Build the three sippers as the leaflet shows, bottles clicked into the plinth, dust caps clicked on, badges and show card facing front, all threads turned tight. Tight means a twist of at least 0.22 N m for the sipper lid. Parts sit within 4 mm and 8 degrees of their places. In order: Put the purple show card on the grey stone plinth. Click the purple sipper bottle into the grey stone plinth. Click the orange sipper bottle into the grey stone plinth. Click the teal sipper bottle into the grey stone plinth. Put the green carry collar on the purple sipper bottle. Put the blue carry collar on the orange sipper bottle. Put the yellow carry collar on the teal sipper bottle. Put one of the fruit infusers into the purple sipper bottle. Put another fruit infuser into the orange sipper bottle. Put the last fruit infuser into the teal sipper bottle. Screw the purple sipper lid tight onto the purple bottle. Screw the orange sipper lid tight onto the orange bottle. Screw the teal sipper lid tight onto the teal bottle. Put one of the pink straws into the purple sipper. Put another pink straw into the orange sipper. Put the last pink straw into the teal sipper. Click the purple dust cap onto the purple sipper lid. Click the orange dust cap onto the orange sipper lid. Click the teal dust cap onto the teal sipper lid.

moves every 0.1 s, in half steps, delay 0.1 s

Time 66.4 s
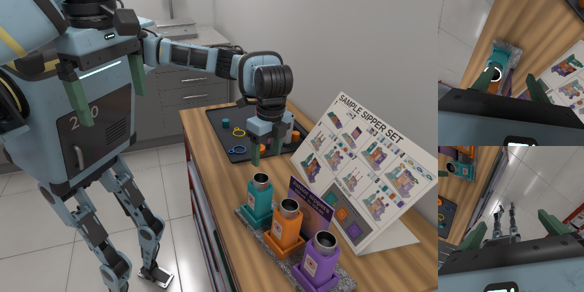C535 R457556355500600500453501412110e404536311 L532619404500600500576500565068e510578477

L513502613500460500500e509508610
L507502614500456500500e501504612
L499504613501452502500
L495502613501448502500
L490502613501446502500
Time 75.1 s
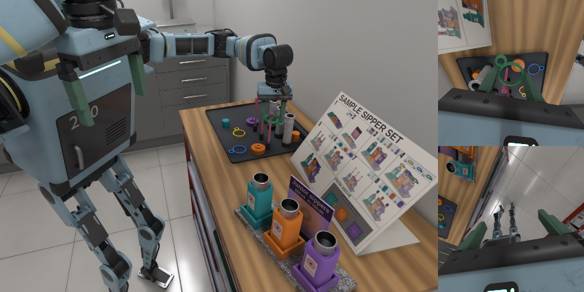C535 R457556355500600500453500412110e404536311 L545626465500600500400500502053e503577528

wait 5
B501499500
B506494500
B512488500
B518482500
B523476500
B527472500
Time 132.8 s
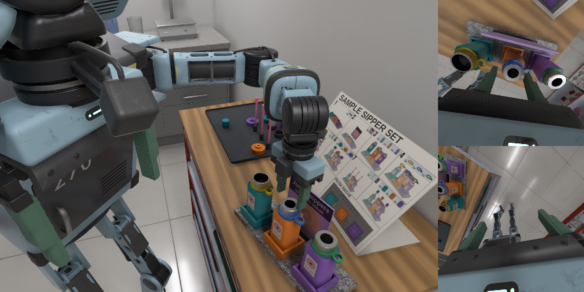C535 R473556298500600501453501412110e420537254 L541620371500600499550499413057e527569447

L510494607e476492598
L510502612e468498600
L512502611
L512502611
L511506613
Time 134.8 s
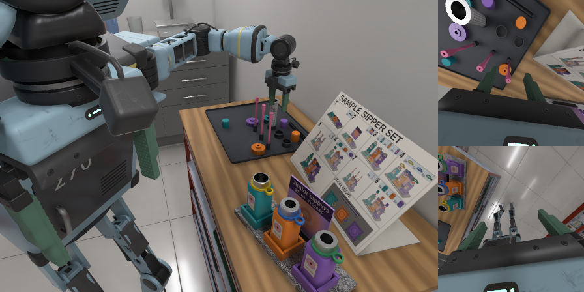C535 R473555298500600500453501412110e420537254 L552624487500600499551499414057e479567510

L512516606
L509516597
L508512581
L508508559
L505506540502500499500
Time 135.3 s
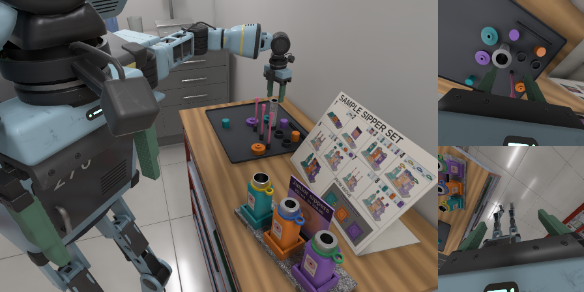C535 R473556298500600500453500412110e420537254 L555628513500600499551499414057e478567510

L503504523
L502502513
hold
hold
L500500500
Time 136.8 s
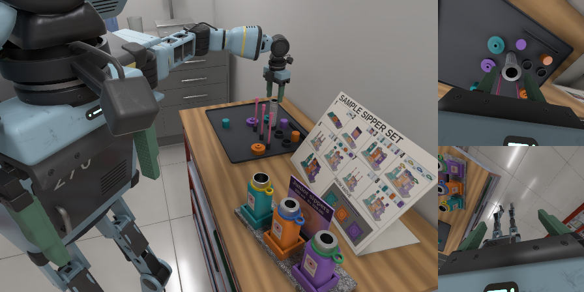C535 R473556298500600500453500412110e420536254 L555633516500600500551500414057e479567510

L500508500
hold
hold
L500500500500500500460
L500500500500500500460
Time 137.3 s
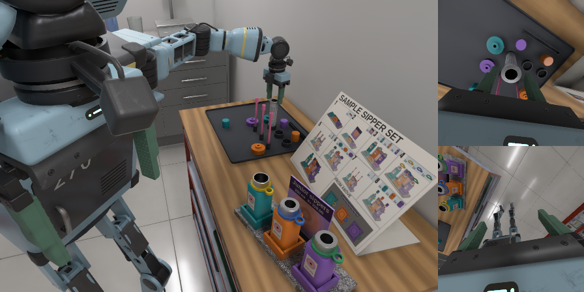C535 R473556298500600500453500412110e420536254 L555633517500600500551500414045e479567510

L500500500500500500460
L500500500500500500460
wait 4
L500488500
L500474500
L499464498
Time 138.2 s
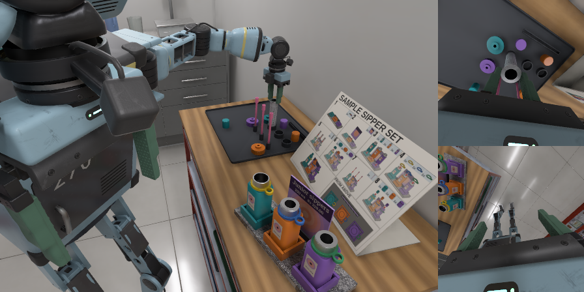C535 R473556298500600500453500412110e420536254 L555631517500600500551500414041e479567510

L501460493
L504454473
L507448452
L510454423
L511462402
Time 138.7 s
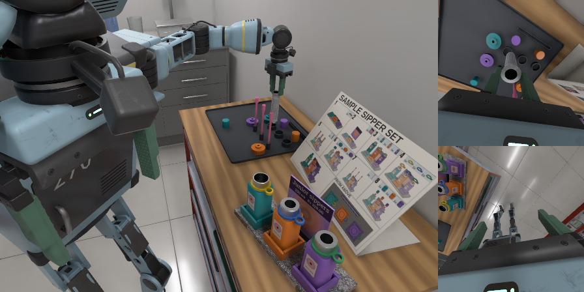C535 R473556298500600500453500412110e420536254 L557619507500600500551500414041e480566510

L510468392
L507470391
L502472391498502501500
L498472391
L493470391
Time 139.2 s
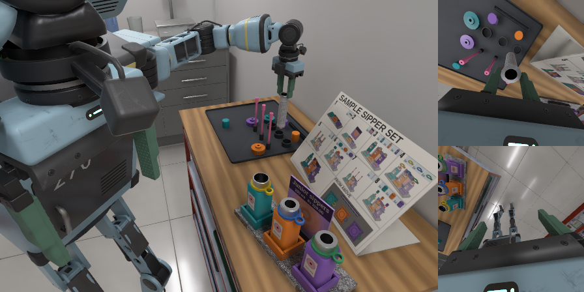C535 R473556298500600500453500412110e420536254 L558611478500600500551500414041e487566506

L491470390
L487472392
L483472392497500499500
L475470394495500498500
L468468395495500498500e533488476
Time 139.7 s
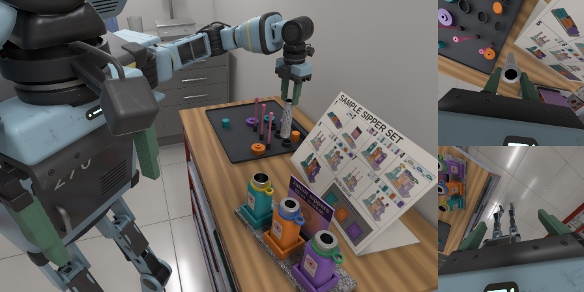C535 R473556298500600500453500412110e420536254 L555604451501600499551499414041e497566499

L463470398494500496500e531488473
L459468398491502496500e529490474
L453470400490502498500
L453468400490500498500
L453470400494500501500
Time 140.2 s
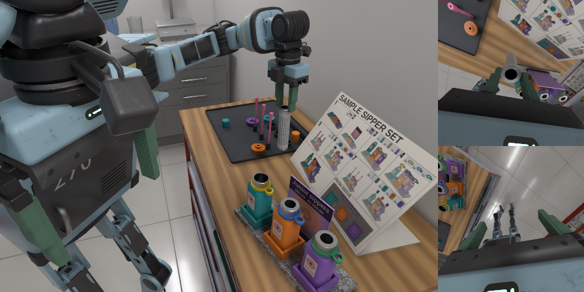C535 R473556298500600500453500412110e420537254 L543594421505600492550490414041e506563491

L455472399500500504500
L456474401505500506500e556474420
L458478405510500506500
L459484415509502504500
L463494427508502503500
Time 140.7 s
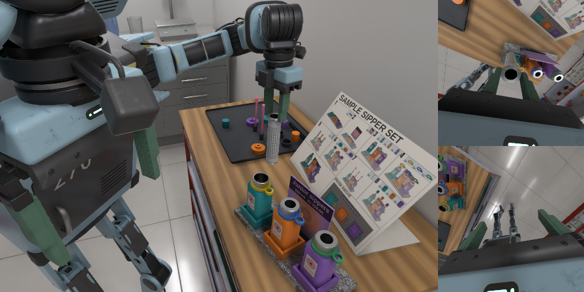C535 R473556298500600500453500412110e420536254 L531588396501600497550497414041e520558470

L472500449
L478504466
L486504482
L494502492
L498502496
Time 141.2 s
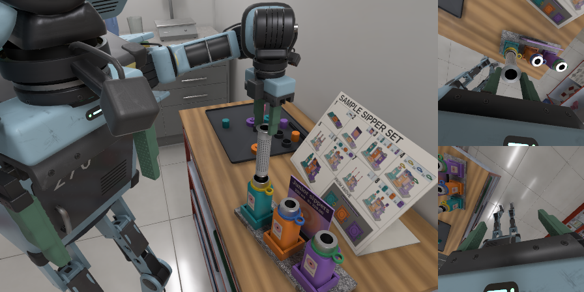C535 R473556298500600500453500412110e420536254 L526589387500600499550499413041e523557461

hold
hold
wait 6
L500508500
L503518501
L503528501
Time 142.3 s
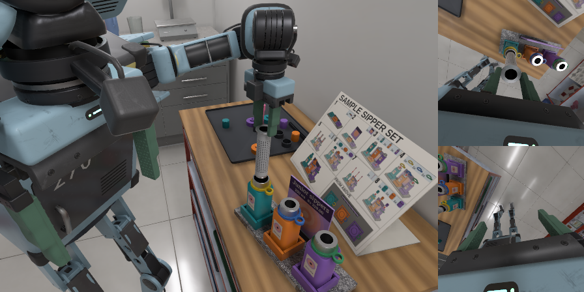C535 R473556298500600500453500412110e420536254 L526590387500600499550499413041e523558462

L500536500
L500554500
L500574500e498524510
L500588500
L499590498500500500500
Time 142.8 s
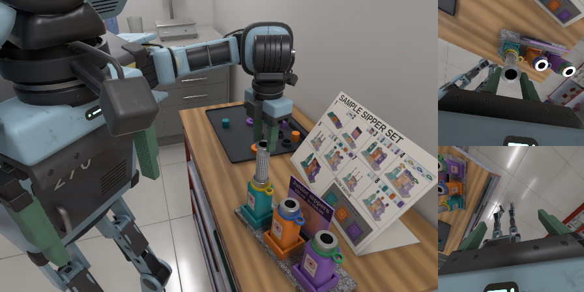C535 R473556298500600500453500412110e420537254 L526605387500600499550499413041e523564464

L499582498
L498570501
L498552501
L500534500
L500518500
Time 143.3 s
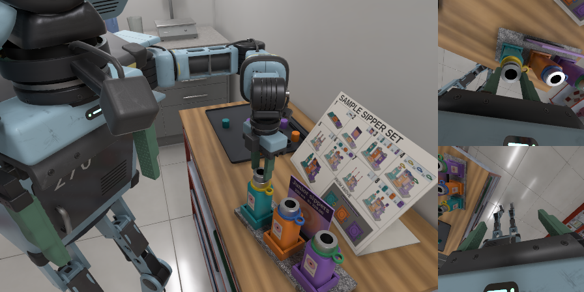C535 R473556298500600500453500412110e420537254 L526624387500600499550499413041e522571465

L500510500
L500504500
hold
hold
L500502500500500500512
hold
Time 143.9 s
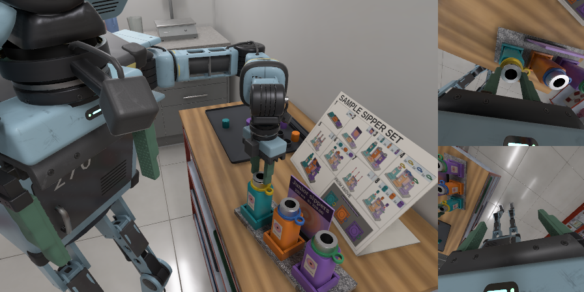C535 R473556298500600500453500412110e420537254 L526625387500600499550499413045e522572465

hold
hold
hold
hold
L500488504
L502476513500498500516
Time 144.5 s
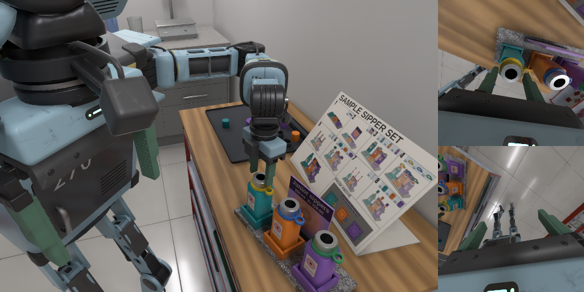C535 R473556298500600500453500412110e420537254 L526624387500600499550499413053e522572465

L502468539
L504468570500498500500
L506480596500496500500
L507494609500494500500
L507500614500492500500
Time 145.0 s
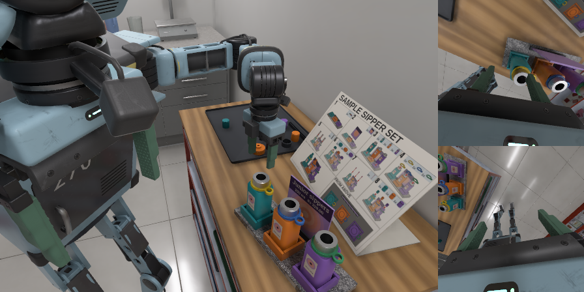C535 R473556298500600500453501412110e420537254 L527618407501600498553498415069e512569483

L507500614503492501500
L507500614503492501500
L507500614500490500500
L507502614500490500500
L507502614503490501500
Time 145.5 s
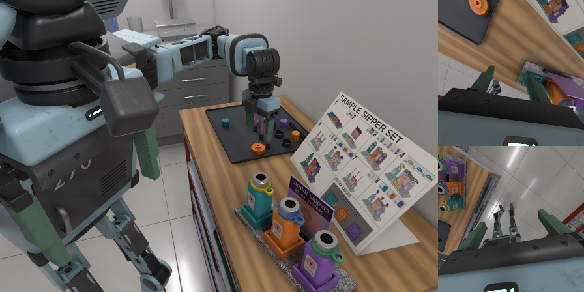C535 R473556298500600500453501412110e420537254 L529618437500600499560499420069e490567504

L507500615503490501500e415498548
L507500615500488500500
L508502613500488500500
L507502614502490499500
L507500614502490499500e439500518
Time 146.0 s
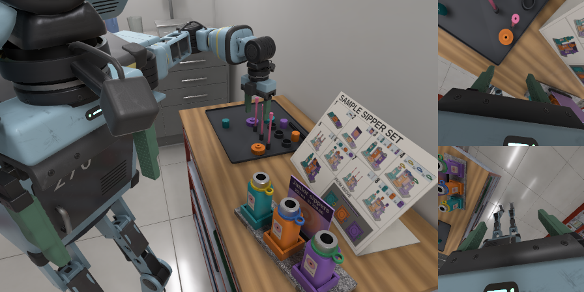C535 R473556298500600500453501412110e420537254 L530619465500600499567499426069e468566514

L507500614502490499500e450502512
L507500614500490500500e457500508
L507502615501490502500e465498507
L507500615502492499500e475498504
L508500613502492499500e483498502
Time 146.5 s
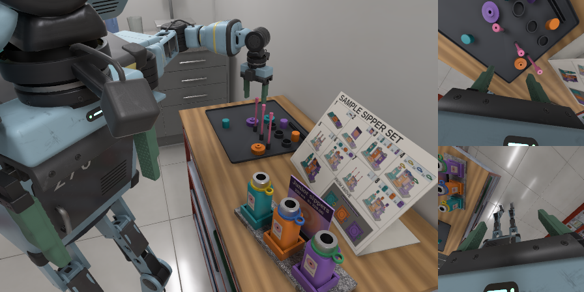C535 R473556298500600500453500412110e420536254 L532619496500600499573500432069e457566516

L507508611502492499500e489500501
L508518604502494499500e500502500
L506544582502496499500e504504500
L504576556e511508499
L505598531502498499500e513510498
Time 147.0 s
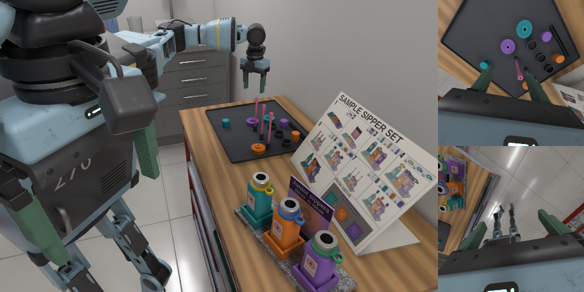C535 R473556298500600500453501412110e420537254 L534626522500600500577500436069e457567516

L504606516e519512497
L503600510e521512496
L502584508e521514496
L500562504e516508496
L501542502
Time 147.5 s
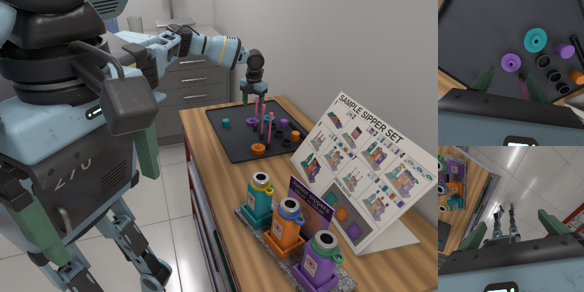C535 R473556298500600500453500412110e420537254 L534652526500600500577500436069e463570515

L501526502
L500514500
hold
hold
hold
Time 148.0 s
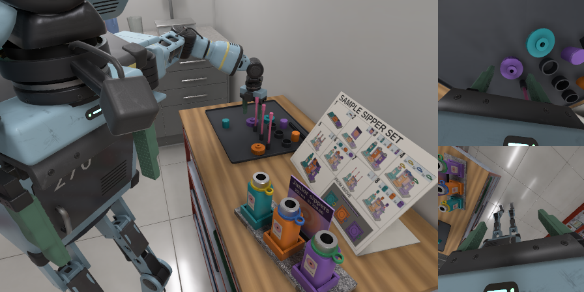C535 R473556298500600500453500412110e420537254 L534656526500600500577500436069e464570515

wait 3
L500510500
L502522499
L502534499
L500538500
L500532500
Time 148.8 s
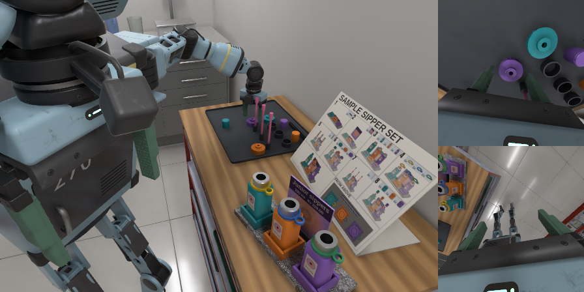C535 R473556298500600500453500412110e420537254 L534661526500600500577500436069e467571514

L500522500
L500514500
L500508500
hold
hold
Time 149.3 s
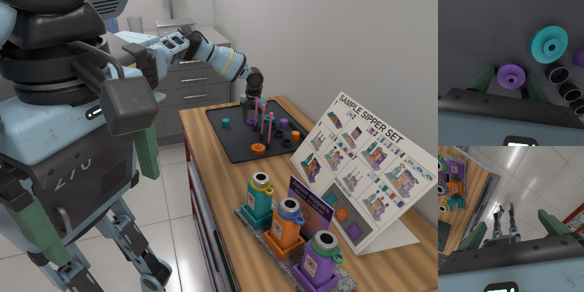C535 R473556298500600500453500412110e420537254 L534666526500600500577500436069e469571514

L500500500500500500460
L500500500500500500460
L500500500500500500460
L500500500500500500460
L500500500500500500490
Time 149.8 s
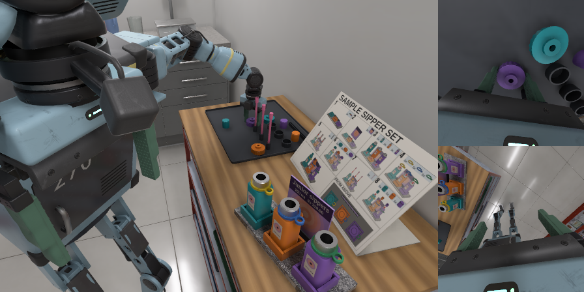C535 R473556298500600500453500412110e420537254 L534666526500600500577500436054e469571514

L500500500500500500490
L500500500500500500490
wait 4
L500488500
L500474500
L499458498
L499444498e472498507
L498422496
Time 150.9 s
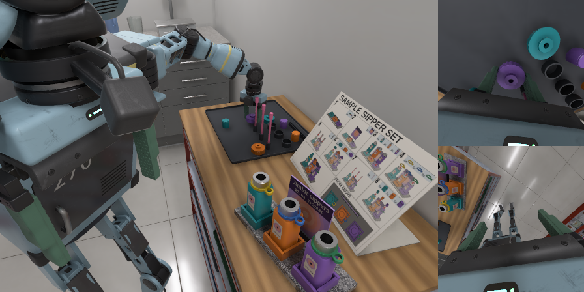C535 R473556298500600500453500412110e420537254 L534657526500600500577500436054e465570515

L500404496
L501394493
L501392488
L500394482498498501500e486492503
L501400472e494496501
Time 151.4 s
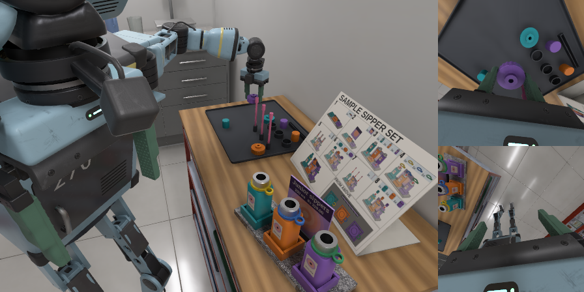C535 R473556298500600500453500412110e420537254 L534630523501600500578500437054e458567516

L506422450498498501500e502496499
L510452423501496502500e513496498
L512476401501494502500e519498497
L512490393498492501500e527500495
L512500388498492501500e530502493
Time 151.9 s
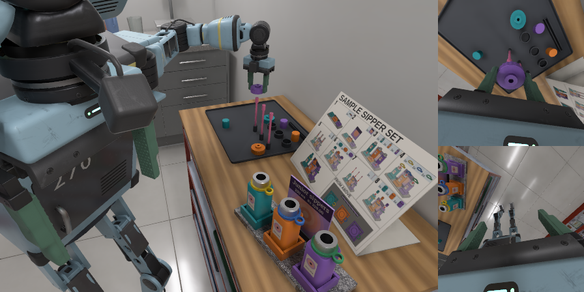C535 R473556298500600500453500412110e420537254 L537617500500600500581500441054e461566516

L512500388498492501500e538502492
L512500388498490501500
L512498388498490501500
L512502388500490500500
L512500388500488500500
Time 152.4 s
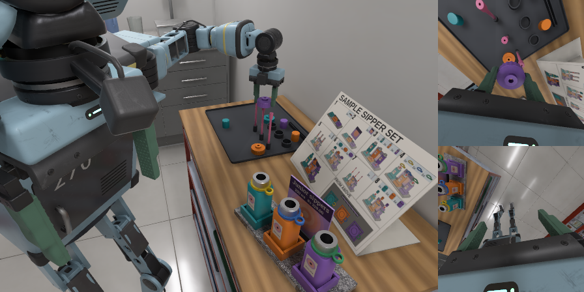C535 R473556298500600500453500412110e421537254 L540617473500600501585500448054e474566512

L510500389498488501500
L511500391498488501500
L513500390499488498500
L513500390499486498500
L512500388498486501500
